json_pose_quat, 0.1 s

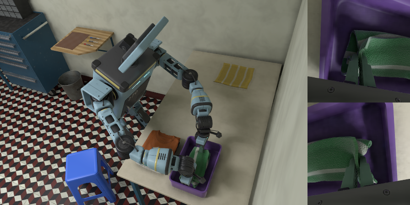R 642 -265 835, -3 19 -98, 16 -97 -20, 7. L 604 -71 834, 3 -20 -98, 17 -96 20, 5. Base. Camera 1015 -829 2118, -49 51 -70, 80 58 -13
{"right": {"position": [0.642, -0.265, 0.835], "rotation": [0.099, -0.992, -0.079, 0.009], "gripper": 0.007}, "left": {"position": [0.604, -0.071, 0.834], "rotation": [0.103, 0.991, 0.084, 0.004], "gripper": 0.005}, "base": [0.000, 0.000, 0.000]}

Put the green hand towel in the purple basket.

{"right": {"position": [0.643, -0.266, 0.827], "rotation": [0.095, -0.992, -0.080, 0.007], "gripper": 0.005}, "left": {"position": [0.603, -0.069, 0.827], "rotation": [0.095, 0.992, 0.084, 0.001], "gripper": 0.000}}
